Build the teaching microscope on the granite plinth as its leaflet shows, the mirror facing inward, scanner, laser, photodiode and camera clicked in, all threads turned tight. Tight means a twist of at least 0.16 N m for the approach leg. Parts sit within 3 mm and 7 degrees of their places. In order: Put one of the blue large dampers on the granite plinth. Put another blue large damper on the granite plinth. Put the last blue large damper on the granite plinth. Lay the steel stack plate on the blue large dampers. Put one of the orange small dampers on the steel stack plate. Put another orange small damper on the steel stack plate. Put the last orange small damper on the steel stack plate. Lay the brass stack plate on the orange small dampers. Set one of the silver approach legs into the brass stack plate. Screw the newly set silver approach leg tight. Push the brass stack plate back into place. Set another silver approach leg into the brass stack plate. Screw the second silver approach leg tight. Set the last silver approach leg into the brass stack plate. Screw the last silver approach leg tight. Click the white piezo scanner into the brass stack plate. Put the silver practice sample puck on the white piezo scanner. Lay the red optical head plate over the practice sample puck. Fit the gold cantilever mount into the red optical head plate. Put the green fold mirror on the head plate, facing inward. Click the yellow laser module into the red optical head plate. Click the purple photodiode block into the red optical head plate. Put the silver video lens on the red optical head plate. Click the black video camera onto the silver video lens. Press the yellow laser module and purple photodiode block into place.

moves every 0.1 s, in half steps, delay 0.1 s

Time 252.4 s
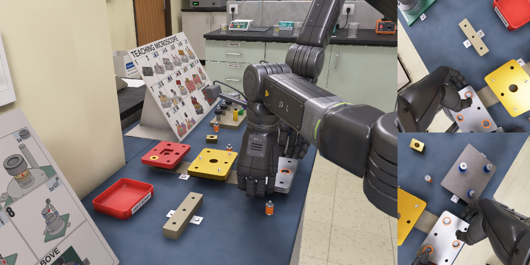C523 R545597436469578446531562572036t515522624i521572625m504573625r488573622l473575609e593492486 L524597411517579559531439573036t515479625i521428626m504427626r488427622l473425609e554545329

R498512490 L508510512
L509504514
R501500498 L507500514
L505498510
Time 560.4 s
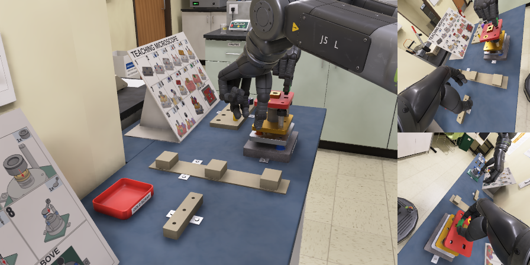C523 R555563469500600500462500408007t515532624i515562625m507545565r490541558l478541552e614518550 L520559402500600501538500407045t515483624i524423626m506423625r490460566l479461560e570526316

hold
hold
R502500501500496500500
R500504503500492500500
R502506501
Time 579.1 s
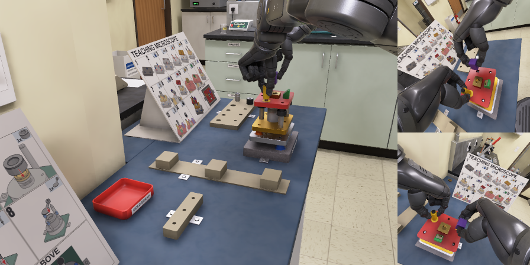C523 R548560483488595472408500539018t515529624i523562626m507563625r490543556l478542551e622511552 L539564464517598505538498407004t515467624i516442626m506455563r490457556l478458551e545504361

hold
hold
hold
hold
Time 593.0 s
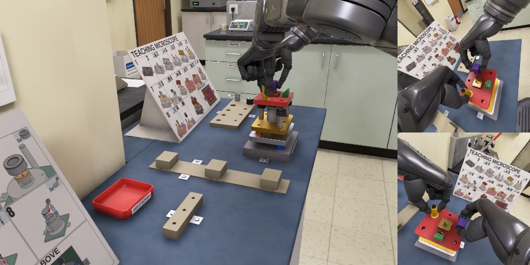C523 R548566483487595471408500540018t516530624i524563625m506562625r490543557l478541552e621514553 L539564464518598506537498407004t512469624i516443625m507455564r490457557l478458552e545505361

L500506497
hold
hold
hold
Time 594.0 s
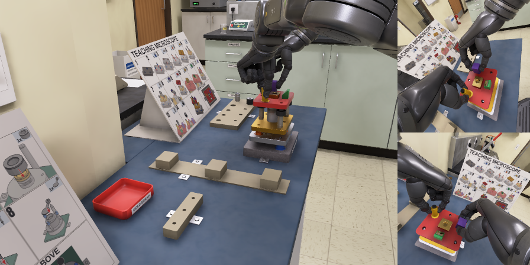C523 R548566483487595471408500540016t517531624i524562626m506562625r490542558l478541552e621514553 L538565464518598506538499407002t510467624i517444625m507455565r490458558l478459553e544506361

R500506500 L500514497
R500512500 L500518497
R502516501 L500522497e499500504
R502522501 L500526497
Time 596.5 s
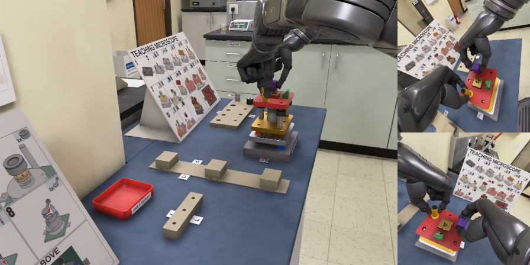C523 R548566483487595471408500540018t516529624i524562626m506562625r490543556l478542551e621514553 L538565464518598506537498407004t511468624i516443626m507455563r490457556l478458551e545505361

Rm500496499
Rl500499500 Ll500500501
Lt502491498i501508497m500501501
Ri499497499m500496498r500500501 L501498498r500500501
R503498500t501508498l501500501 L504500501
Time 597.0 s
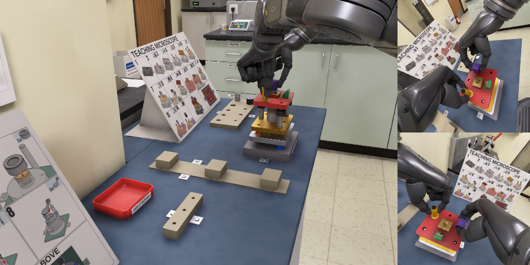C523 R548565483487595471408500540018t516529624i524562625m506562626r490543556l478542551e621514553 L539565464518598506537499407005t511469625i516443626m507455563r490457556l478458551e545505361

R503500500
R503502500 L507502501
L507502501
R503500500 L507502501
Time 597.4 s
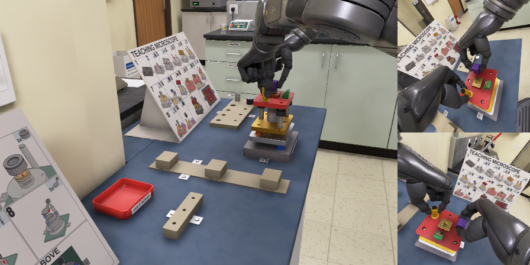C523 R548566483487595471408500540018t516529624i524563625m506562625r490543557l479542552e621515553 L539565465518598506538499407004t511469625i516443626m507456564r490457557l478458552e545505362

Lt501492498
hold
hold
R503498500 L503498500
R503494500 L503496500
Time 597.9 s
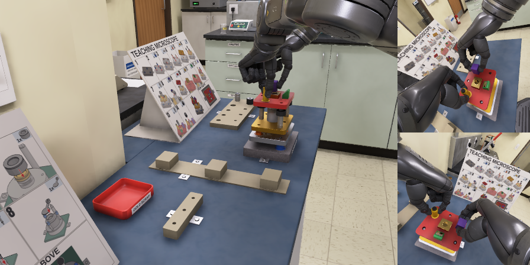C523 R548566483487595471408500540018t517529624i524563625m506562625r490543557l479542552e621515553 L540565465518598506538498407004t510469624i516443625m507456564r490457557l478458552e545505362

R503492500 L503494500
R501492498 L503490500
R501492498
hold
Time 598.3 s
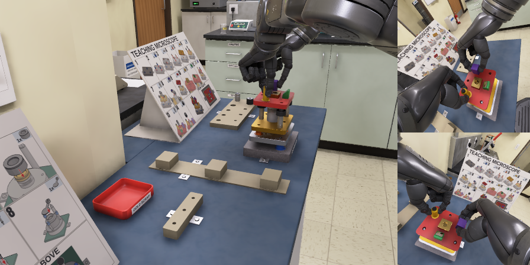C523 R548565483487595471408500540018t516529624i524562625m506562625r490543557l479542552e621514553 L540564465518598505537498407004t510469624i516443625m507456564r490457557l478458552e545505362

hold
hold
R502498501 L501498498
R502500501t502508498 L503502500
R502502501
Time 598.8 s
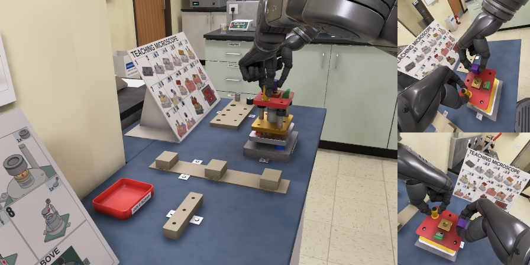C523 R548565483487595471408500540018t516529624i524562625m506562625r490543557l479542552e621514553 L540564465518598506538498407004t510469624i516443625m507456564r490457557l478458552e545505362

R502502501 L504502498
hold
hold
R503498500500498500500t501506499i500498500m500497499 L503500500500498500500t502494498i501506498
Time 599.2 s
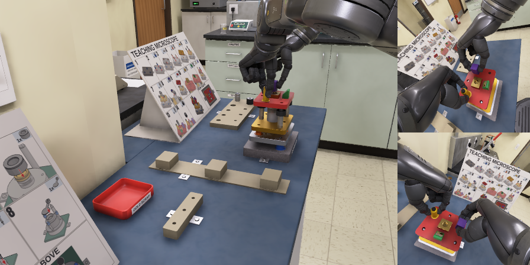C523 R548566483487595471408500540018t517529624i524562625m506562625r490543557l479542552e622515553 L540565465518598506538499407004t510469624i516443625m507456564r490457557l478458552e545505362

R503498500500496500500t500502500i500499500m500499500 L503500500500496500500t500498500i500502500
Rt500499500i500501500m500501500 L503498500500496500500t500501500i500499500
Rt500499500m500501500 Lt500501500i500499500
Rt500498500i500502500m500502500 Lt501502500i500498500
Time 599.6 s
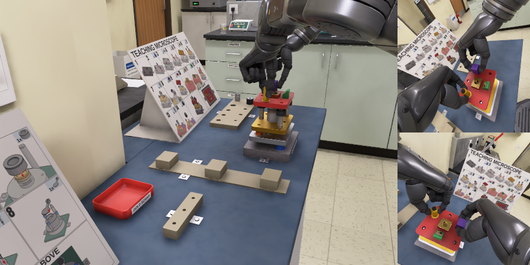C523 R548566484488595470408500539021t517528625i524564626m506563626r490543557l479542552e622515554 L540565465518598506540498408006t509470624i516442626m507456564r490457557l478458552e545504362

R503496500t500497500i500503500m500503500 L501496498t501502500i500497500
R502476504t500494500i500506500m500507500r500499501l500499501e508484499 L501476496t501505500i499492500m500500502r500501501l500501501
R499456513503498500500t499495500i500506500m500507500r500498504l500498503 L498454487t503507500i499490500m500502504r500502503
R493462544504496498500r500500504l501498503 L490446460499500504500t504504500m500503505r500501503l501502503e517490462
R488482577508492497500t499499500r500500504l500499505 L481454430498502506500m500500506r500503504l501503504e524496439
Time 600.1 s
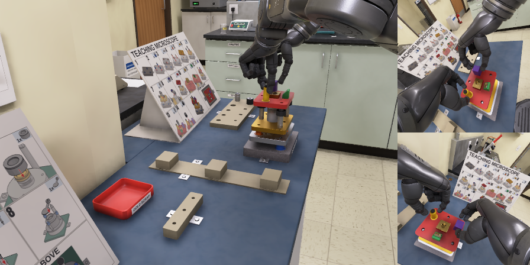C523 R548561485488595471408500538031t517523625i524569626m506569626r490542558l478541553e624512554 L539561464518598506540498408014t510475624i515435626m507456566r490458558l478459552e546503360

R485508596511492496500t499500500r500500503 L474470411496502507500t503499500m499499505r500501506l501501506
R484528597511492496500l500500504 L472488404498502509500
R484542595510492495500r499500502l500500502 L471502400498500509500m500500502
R484542595510492498500e530526518 L469506399496500507500m500500502r500500502e534536421
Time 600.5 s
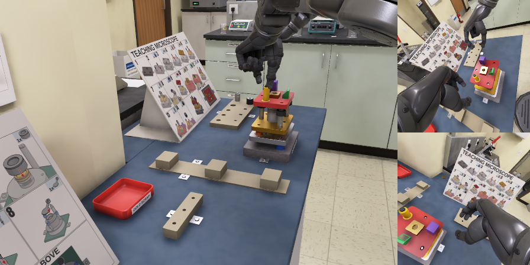C523 R544562504492597477406500533034t516522625i524571626m506571626r490542563l478539558e632517559 L534554447513599504539499408017t515476624i515431626m506457572r490460564l479461558e551505345

R487542594510492498500r500500502l500500501e525522514 L471508400496502507500m500500502l500500501e538538427
R487542594513492498500e519524511 L472508401496502507500e539542431
R487546597513492498500r500499501e513526509 L472510398495502509500e542548433
R484544597510492498500r500499501l501500500e510522506 L471508403495502509500e543544442
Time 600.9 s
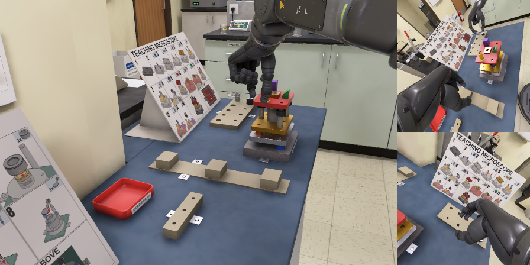C523 R541572524496599484404500527034t515522625i524571626m506571626r490542565l478539559e637522562 L527556425507600503539500408017t515476624i515431626m506457574r490460566l479461559e560514328

R485544596510492498500 L474508414496500507500e541540450
R484542595511492499500 L480506429498500506500e532530467
R485542596511492499500 L485504450
R487544594511492499500 L492500467499500502500
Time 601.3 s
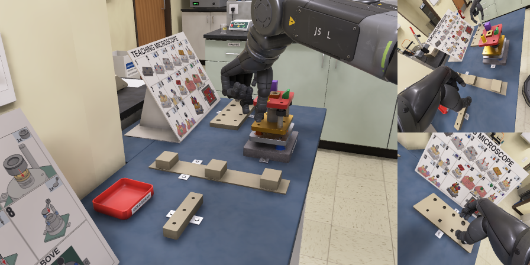C523 R537582545498600491402500521034t515522625i524571626m506571626r490541566l479539560e638527563 L522559406501600501538500408017t515476624i515431626m506457574r490460566l479461560e568523318

R487538584511492499500 L496498483499500502500
R489530567508494499500
R492520549506496500500
R498514533506498500500
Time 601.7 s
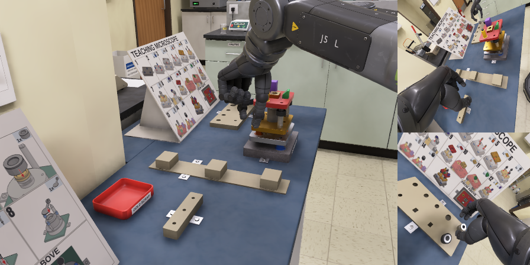C523 R534590563500600498401500515034t515522625i524571626m506571626r490541566l479539560e636532563 L520559402500600500538500407017t515476624i515431626m506457574r490460566l479461560e570525316

R500506516
R500500506
hold
hold
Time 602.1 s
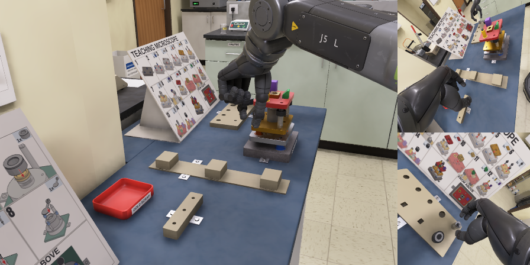C523 R533593568500600500401500514034t515522625i524571626m506571626r490541566l479539560e635533563 L520559402500600500538500407017t515476624i515431626m506457574r490460566l479461560e570525316

R501512498500498500500
R501526498e496506499
R501526498e498504499
R501518498
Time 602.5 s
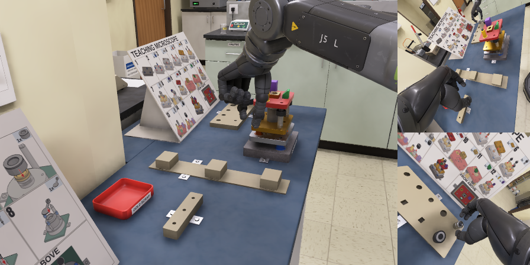C523 R533597568500600500401500513034t515522625i524571626m506571626r490541566l479539560e634534562 L520559402501600500538500407017t515476624i515431626m506457574r490460566l479461560e570525316

R503510500
hold
hold
hold
Rt500504500i500496500m500497500
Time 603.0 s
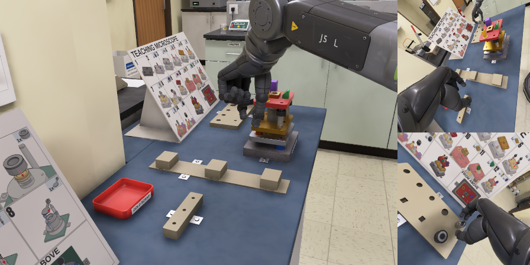C523 R533599568500600500401500513034t515522625i524571626m506571626r490541566l479539560e634535562 L520559402501600500538500407017t515476624i515431626m506457574r490460566l479461560e570525316

R504498498t500506500i500494500m500494500
Ri500494500
R501498498t499506500i500493500m500494500
Rt499505500i500493500m500494500
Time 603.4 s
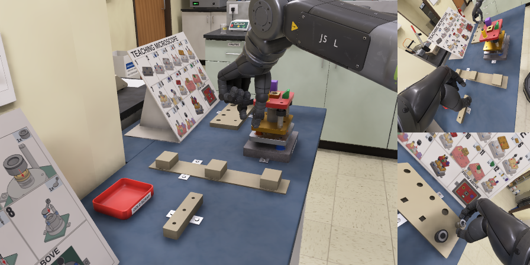C523 R533599568500600500401500514023t516527625i524565626m506566626r490541566l479539560e634535562 L520559402501600500538500407017t515476624i515431626m506457574r490460566l479461560e570525316

Rt500505500i500493500m500494500
Rt500505500i500493500m500494500
R503498500t500501499i500498499m500494499
Rt500504499i499497499m500498499
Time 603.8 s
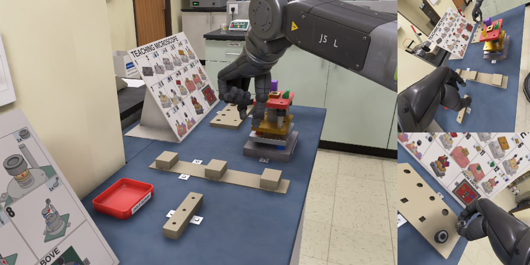C523 R533599568500600500401500513013t515531625i524559627m507560626r490541566l479539560e634535562 L520559402501600500538500407017t515476624i515431626m506457574r490460566l479461560e570525316

R503496500t501509497i499496498m500497498r500500498l500500498
R503486500t501508498i499497499m500499499r500500497
R503470497l500500497
R503450487r500500497
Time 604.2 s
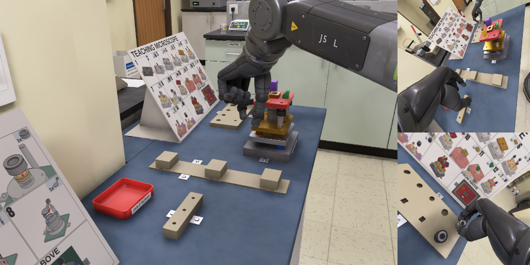C523 R533597568500600500401500513013t515532624i524559626m507560626r490541564l479539558e634535562 L520559402501600500538500407017t515476624i515431626m506457574r490460566l479461560e570525316

R504436474t500506499i499496499m499497499r500500497l500500498
R507428453
R512430431r500501498l500501498e511462499
R514440417e510464498
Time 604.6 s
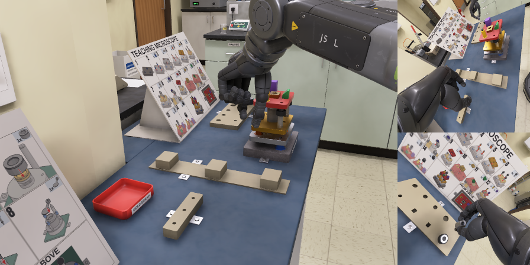C523 R534584560500600500401500513012t515532625i524558626m506560626r490541561l478539556e636530563 L520559402501600500538500407017t515476624i515431626m506457574r490460566l479461560e570525316

R515448410t501507498r500501498e504470498
R513454406t501508497i499495498m500496498l500501498e495472493
R513454406r500501498e491472492
R515458404t501508498e484470488
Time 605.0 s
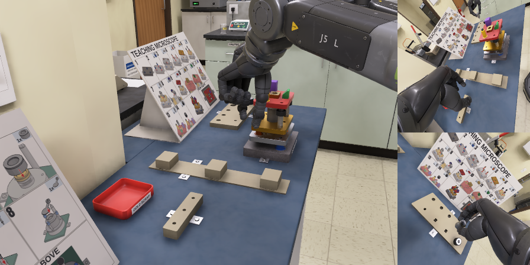C523 R537573541500600501401500514012t515532624i524558626m506560626r490542559l478541553e637523562 L520559402501600500538500407017t515476624i515431626m506457574r490460566l479461560e570525316

R515456404i499496499
R515458404
R515456404
R515458404
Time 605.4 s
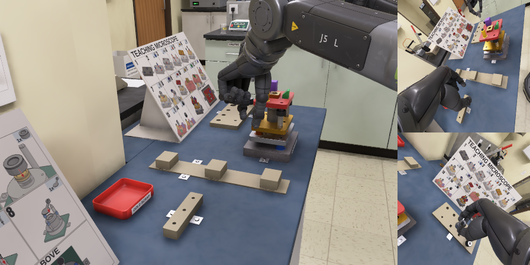C523 R540565520500600500401500514012t515532624i524558626m506559625r490542558l478541553e633517559 L520559402501600500538500407017t515476624i515431626m506457574r490460566l479461560e570525316

R513456406e467456471
R515456404
R515458404
R516462403
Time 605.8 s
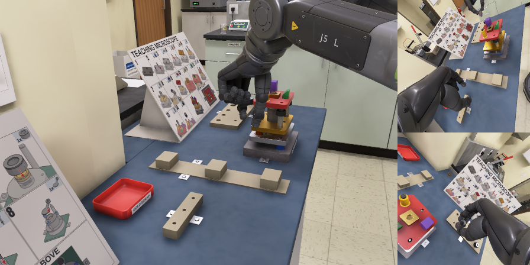C523 R543556500500600500401500514012t515532624i524558626m506559625r490542558l478541553e626508553 L520559402500600500538500407017t515476624i515431626m506457574r490460566l479461560e570525316

R516468403
R516486405e457464449
R514502411e457470449
R513522437
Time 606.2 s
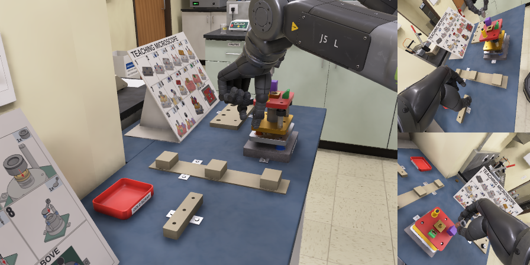C523 R546551479500600501401500514012t515532624i524558626m506559625r490542558l478541553e616501543 L520559402501600500538500407017t515476624i515431626m506457574r490460566l479461560e570525316

R507532464
R505534488t500507498
R503524497
R503512500
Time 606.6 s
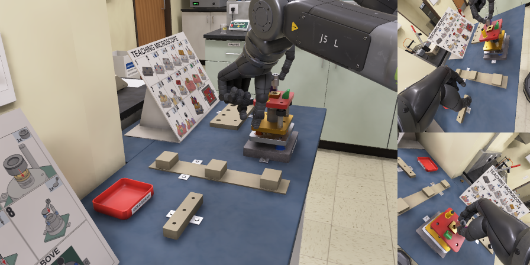C523 R547558472500600500401500514012t515532624i524558626m506559625r490542558l478541553e610500538 L520559402501600500538500407017t515476624i515431626m506457574r490460566l479461560e570525316

R503502500 L503498500
hold
hold
hold
hold
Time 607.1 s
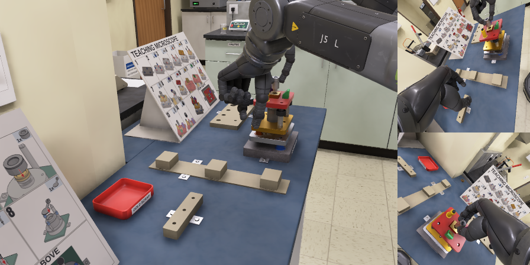C523 R547559472500600500401500513012t515532624i524558626m506559625r490542558l478541553e610501538 L520559402501600500538500407017t515476624i515431626m506457574r490460566l479461560e570525316

R502498504
hold
R503498503
R503498503
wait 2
R503500503493500502500
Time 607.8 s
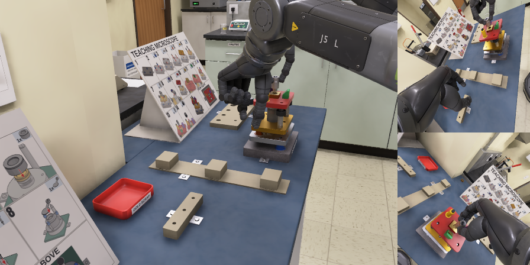C523 R547559472500600500401500513012t515532624i524558626m506559625r490542558l478541553e610501539 L520559402501600500538500407017t515476624i515431626m506457574r490460566l479461560e570525316

R503504503490500502500
R503506503492500501500
R503506503
R503506500
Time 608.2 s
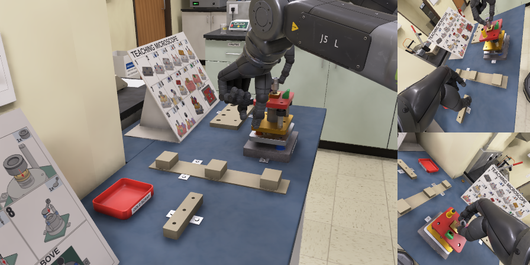C523 R547560472500600495401500514012t515532624i524558626m506559625r490542558l478541553e611503541 L520559402501600500538500407017t515476624i515431626m506457574r490460566l479461560e570525316

R503508500
R503508500
R504508501
Rt499508498m501497499
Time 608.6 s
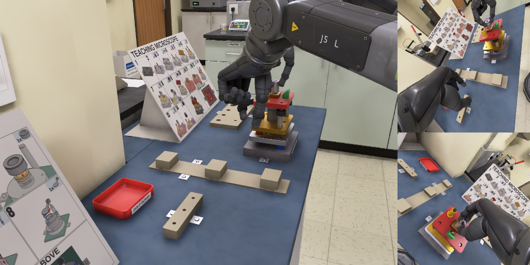C523 R547562472500600495401500513012t515532624i524558626m506559625r490542558l478541553e611504541 L520559402501600500538500407017t515476624i515431626m506457574r490460566l479461560e570525316

hold
R502500501
hold
Rt500506499m500498499
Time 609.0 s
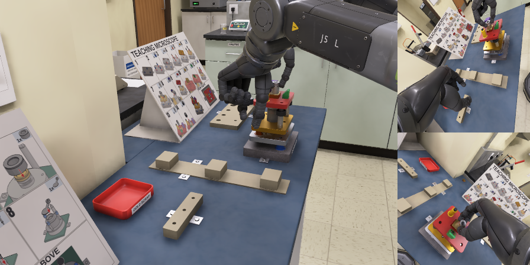C523 R547562472500600495401500513012t514532624i524558626m507560625r490542558l478541553e610505541 L520559402500600500538500407017t515476624i515431626m506457574r490460566l479461560e570525316

R503500503500498500500t500502500i500499500m500499500
R502500501500496500500t500499500i500501500m500501500
Ri500502500m500502500
Rt500498500i500502500m500502500
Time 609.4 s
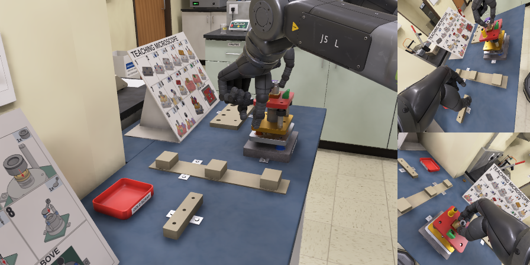C523 R547562472500600495401500512013t514531625i524558626m507560626r490542558l478541553e611505541 L520559402500600500538500407017t515476624i515431626m506457574r490460566l479461560e570525316

R503500503t500498500i500503500m500503500
R503496503t500495500i500507500m500506500r500499501l500500501
R502478507t501490500i500512500m500510500r500500502
R500462518t501490500i500512500m500511500r500497504l501497503e520482507
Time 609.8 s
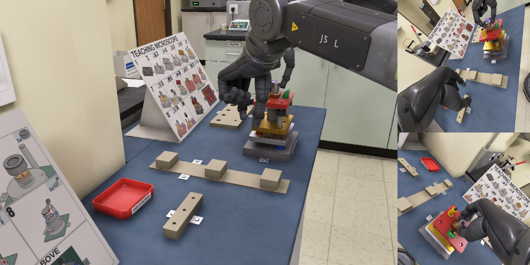C523 R547563472500600495401501512020t514528625i524562626m507564625r490542558l478541553e611505541 L520559402501600500538500407017t515476624i515431626m506457574r490460566l479461560e570525316

R500468548t501494500r500497504l501498504
R501488581502500501500r500498504l500499503
R501510599l500500502
R498522602r500500502l500500502
